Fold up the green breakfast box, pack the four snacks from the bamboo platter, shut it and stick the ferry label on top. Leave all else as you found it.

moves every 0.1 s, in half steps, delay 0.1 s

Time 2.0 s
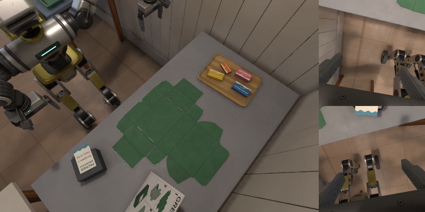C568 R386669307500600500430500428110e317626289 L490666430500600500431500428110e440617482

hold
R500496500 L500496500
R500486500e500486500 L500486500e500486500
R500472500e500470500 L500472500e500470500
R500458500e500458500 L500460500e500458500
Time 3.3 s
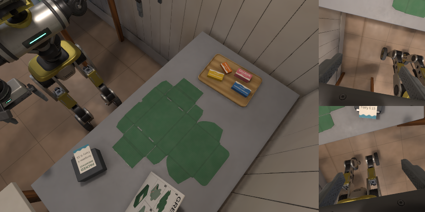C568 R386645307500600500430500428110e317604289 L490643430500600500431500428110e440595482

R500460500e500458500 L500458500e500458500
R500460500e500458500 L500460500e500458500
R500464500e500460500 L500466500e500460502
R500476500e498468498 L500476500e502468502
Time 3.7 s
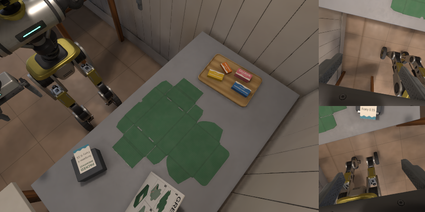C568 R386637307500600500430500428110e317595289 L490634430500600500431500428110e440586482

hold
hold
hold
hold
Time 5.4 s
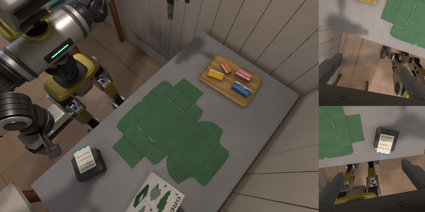C568 R434636278500600500439500421110e367593253 L524633413500600500439500421110e468584459

B512500504
hold
hold
hold
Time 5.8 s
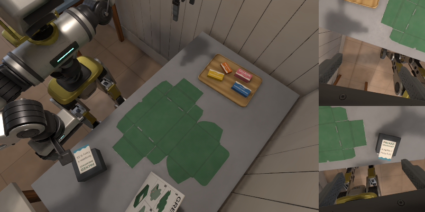C568 R436636277500600500439500421110e370593251 L525633412500600500439500420110e470584458

hold
hold
hold
R507516521510504502497 L501510494496504499497
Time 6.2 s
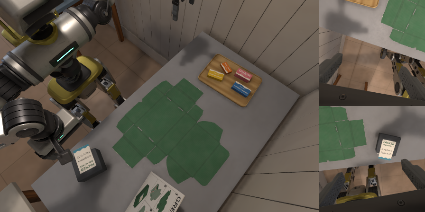C568 R436636277500600500439500421110e370593251 L526633412500600500439500420110e470584458

R515534545522508501500 L502522486492508499493
R523552574536514504496 L503534480488514498500
R526558595547522507493e534526489 L502540474484518498497
R526556607553530512500e536528489 L501544470482520499500
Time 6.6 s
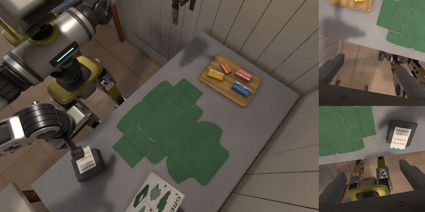C568 R440646292498597524431516429100e376597249 L526640408501600492432495427100e472590461

R526548607552534514496e536532489 L501544466482522497496
R526538603552538516500e534538489 L502544464482522497500
R527530599550540520497e534538491 L500544464480520497497
R530522592547542524500e533536493 L498542463480520497500
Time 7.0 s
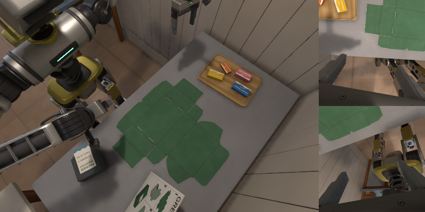C568 R445654314497581558413526459093e384604248 L526649401501598478421487440093e475599464

R533516584545544525497e531534495 L498540463481520495497
R537512575542546527500e529534496 L498540461481520495500
R538510567540546531496e529534498 L496540459479520495496
R542508557537546532500e526532500 L498538459481520495500
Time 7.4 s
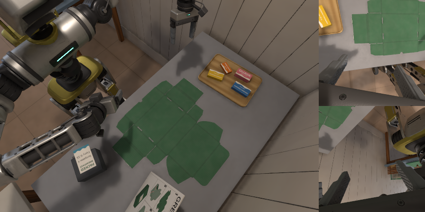C568 R453657331505560580401513497086e391611247 L526658392500593464413482455086e478606466

R545510551535546534497 L498538459481520493497
R546512544533548536500 L499538457481520493500
R547514538533548537497 L497536457483518493497
R550516530531546537500 L497534457483518493500
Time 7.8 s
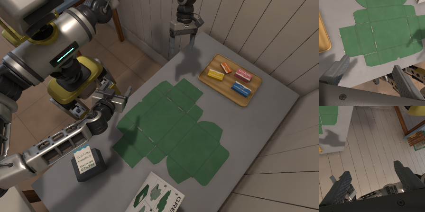C568 R462659341521543588406483530080e397617248 L526666383498588452406482470080e481614465

R551520524528546539496 L497534457485518494496
R552526520526546541500 L499534457485518494500
R550530516526546541497 L499534457487518494497
R547534511524546542500 L497534457487518492500
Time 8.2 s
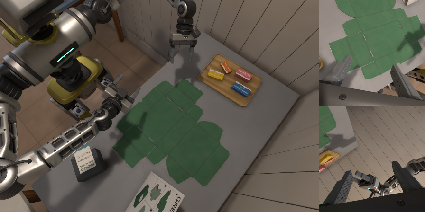C568 R473665345539534586431450552073e403623250 L525674374495582443402484486073e486623463

R545538507524546542497 L497534457489518492497
R544542503522546542500 L495534457489516492500
R540548500522548542496 L495532457491516493496
R537550498520548542500 L495532457493518491500
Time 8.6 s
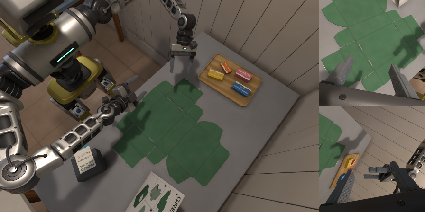C568 R482674347555536575471424558066e410627254 L525681364492578438401489499066e490634459

R533554497520546544497 L495532457493518491497
R529556494518546543500 L493532456493516491500
R523558494518548543500e527528520 L492534458495516491500
R517560493516548543500e525530520 L492534458495518491500
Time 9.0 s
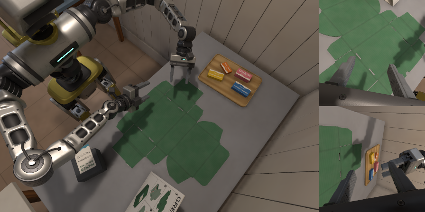C568 R489686346565547559517415549063e416632258 L523688355489576436401496513063e493646453

R513562492516548541500e527530524 L490532458497518491500
R509560493514550541500e526532526 L490532458499518492500
R503560492512552540497e528528529 L490532458500518490497
R495560493510552540500e526528528 L488534460500518490500
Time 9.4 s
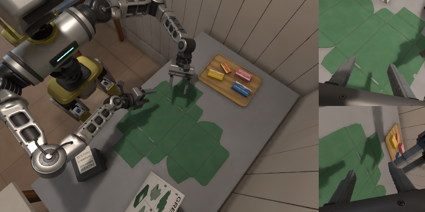C568 R491699344567563540558423526061e421638264 L521695346485576437404503527061e496655444

R491556493510552540500e524530530 L488534460500518490500
R485552496508552540500 L486534459502520490500
R478550497506552537500 L488534460502520488500
R474544498504554537500 L488534462504520488500
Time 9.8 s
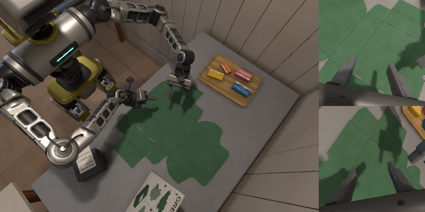C568 R488711343557580520582443494060e426645270 L519703337482578440409510540060e498662435

R470538499502556537500 L486534461504520488500
R465530503500556536500 L486534461504520486500
R459524506499556534500 L488534462506522485500
R456516509497554534500e523514544 L487534464506522485500
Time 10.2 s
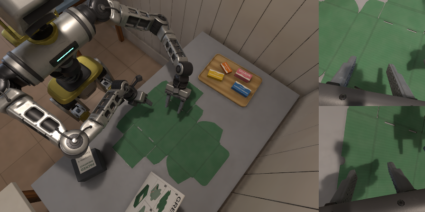C568 R480718343538593500584466458060e430651279 L516710329480582446418516555060e499666425

R456510509495552532500 L487532464506522485500
R464502511494542525500 L490526472506518487500
R472498508493530519500 L495518481505514491500
R485498506496516510500 L497510491
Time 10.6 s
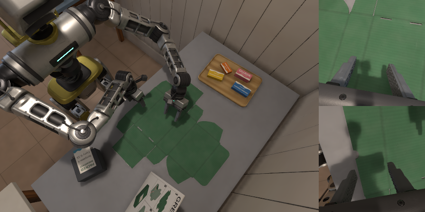C568 R472719345517598487573479435060e434653287 L514716323481586453428520566060e500668416

L499502496500502498500
R498500500
hold
R500504498500500502500 L498504500502500500500
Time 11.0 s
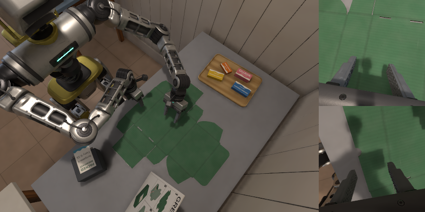C568 R471718345515598486571479433060e434653288 L514716322481586453429521567060e500668416

R502524498505500507500 L493528495509500507500
R503546496510500512500 L488554486516500517500
R505558495512500512500 L485566481519498519500
R505556497512500512500 L484562483520498517500
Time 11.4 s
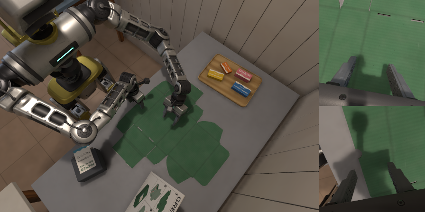C568 R472727345508599492572488432060e432658288 L512726320473588461427507568060e499671407

R502538498 L489550492512500512500
R503518496 L496536497
R512506488 L500526502
R521502479
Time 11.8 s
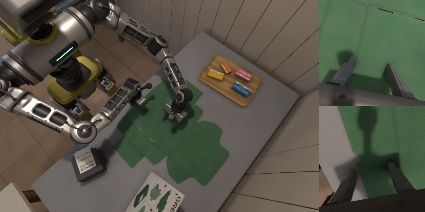C568 R472732344505600495573493432061e431660288 L511731318468588465427500568060e498672401

R521502479500500500500
hold
R510494487
R512486488
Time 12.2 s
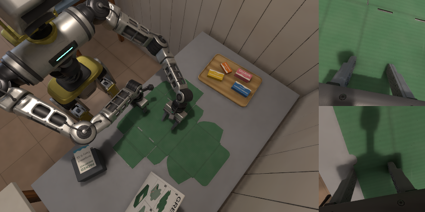C568 R474731343504600496573494432061e431660288 L511731318468588465427500568060e498672401

R512476488
R514470486
R519468483
R521466479e508472489
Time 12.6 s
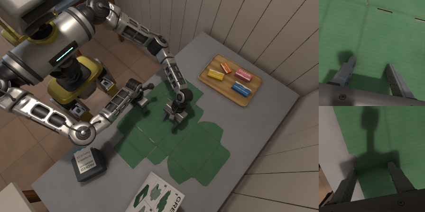C568 R475726342504600496573495432061e432658286 L512731318468588465427500568059e498672401

R526466476
R528470474
R529476472
R524484477
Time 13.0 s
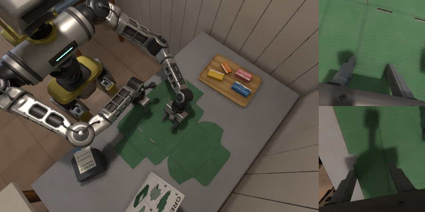C568 R477720339503600497574496432062e433653285 L512731318468588465427500568059e498672401

R493500507495502495500
R459520540495502495500
R461550541495500495500
R488574514495500495500
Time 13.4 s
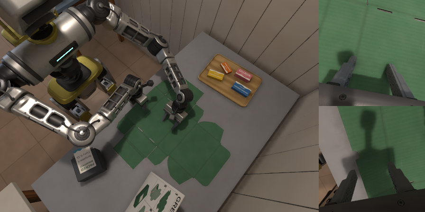C568 R472724344506600493573491432060e433656287 L512731318468588465427500568059e498672401

R500558498
hold
hold
hold
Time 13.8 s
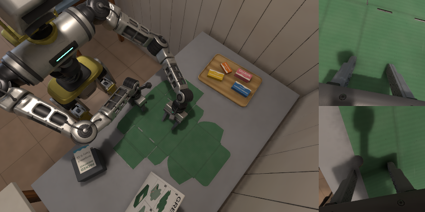C568 R472731344507599492573489432060e432660289 L512731318468588465427500568059e498672401

R509502491
R517500482500498500500
R519476481498498498500
R519452483497500495500
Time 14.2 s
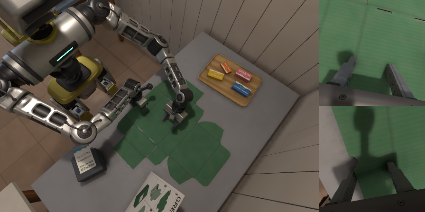C568 R475729342508599492573488433060e432658287 L512731318468588465427500568059e498672401

R524444477495502493500e510464485
R531448470495500493493e509462483
R540458462498500490500e501468478
R548470455500502484480
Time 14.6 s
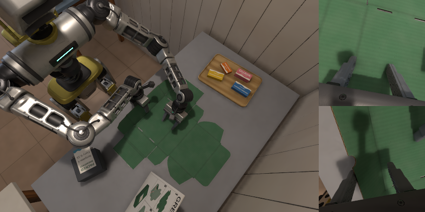C568 R480718337513599490573483433054e433651284 L512731318468588465427500568059e498672401

R555488446502502476500
R553506446504502472495
R548520449507502471500
R543536456508502475500
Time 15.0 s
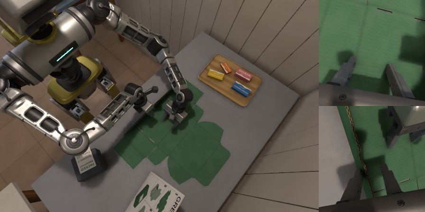C568 R490718327531595494568473431035e428651276 L512731318468588465427500568059e498672401

R534550463503502480500
R527556472499504484500
R518548478
R515534482496502497500
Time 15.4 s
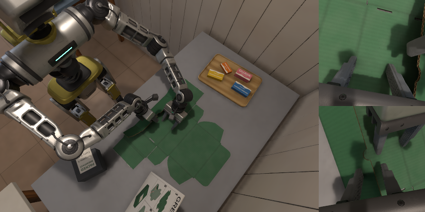C568 R494723323541591496564468430035e425655274 L512731318468588465427501568059e498672401

R511492483490502500500 L493528505
R505448483482504499494e516464499
R478424482478504497500e510448485
R441430489478502499491
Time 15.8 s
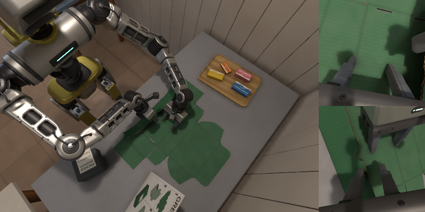C568 R493713321540591487563462432030e427649273 L512731318468588465427500568059e498672401

R412460492478502501500
R397484496481502503492
R389496495481502503500
R387498495482502501495
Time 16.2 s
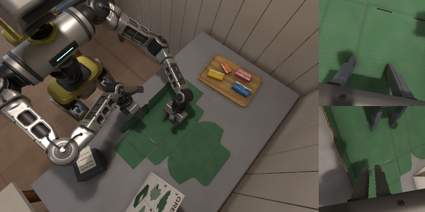C568 R472708320540588473562453438013e424646268 L512731318468588465427500568059e498672401

R389498497484502501500e493506495
R397498498483502503500e500508500
R436500498
R476502498
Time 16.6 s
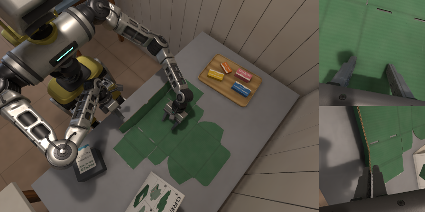C568 R452707319539585464562447442006e423647268 L512731318468588465427500568059e498672401

hold
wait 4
R502502500
hold
hold
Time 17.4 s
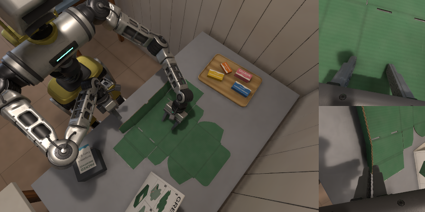C568 R451707319539585464562447442006e423648268 L512731318468588465427500568059e498672401

hold
R502532498511500510500
R501562496521500521500
R501572494524500526500
R503568492525500524500
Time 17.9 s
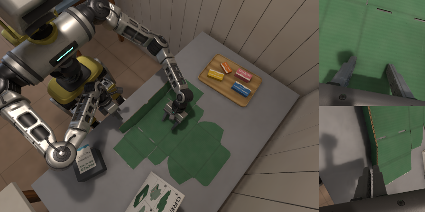C568 R451715319530591472567459438006e418651265 L512731318468588465427500568059e498672401

R505558481521500521500
R508544465518500517530
R517522458513500510500
R527504460507500507540e487480482
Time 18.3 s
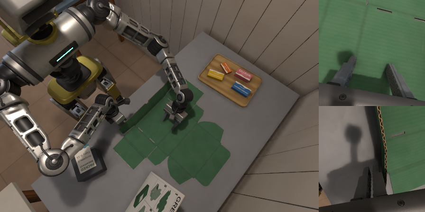C568 R453726314516598485571478434026e411652260 L512731318468588465427500568059e498672401

R542496476505500505533e509480497
R555496496507500505531
R560498519507500507500
R561500536505500507493
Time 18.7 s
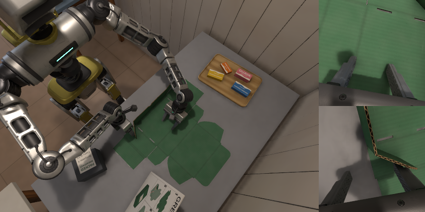C568 R462726311511599490572485433081e416650262 L512731318468588465427500568059e498672401

R555504549505498505500
R548506554507498505472
R538506555507500507500
R528508551507500507465
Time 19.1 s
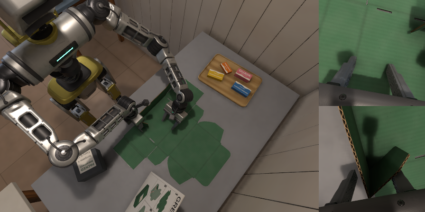C568 R472726321507600494573491432046e425653273 L512731318468588465427500568059e498672401

R521506536505500505500
R514504516504500503500
R508502511
R505498509502498500510
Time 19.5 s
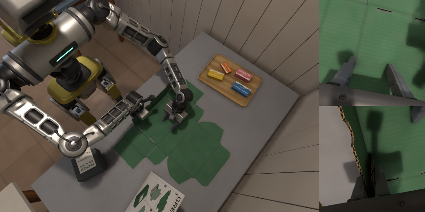C568 R476727326503600496573495432012e428654277 L512731318468588465427500568059e498672401

R503478509495498493500
R502456502486500484511e509466493
R500444498483500481500
R501442496481500481510
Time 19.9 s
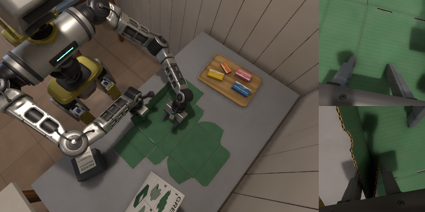C568 R476721328511599490572485433033e430648276 L512731318468588465427500568059e498672401

R502442498481500481500
R505448497483500481504 L497520508500500498500
R520466491497496481500 L503490521492500489500
R535488483513492480504 L511452536483498479500
